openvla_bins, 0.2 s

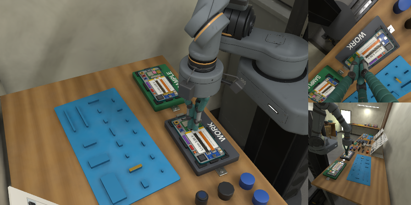R 107 59 839, 0 74 68, 40 62 -67, 2. Base. Camera 648, 0 -74 -67

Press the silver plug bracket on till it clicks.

128 130 130 128 128 128 0 128 128 128
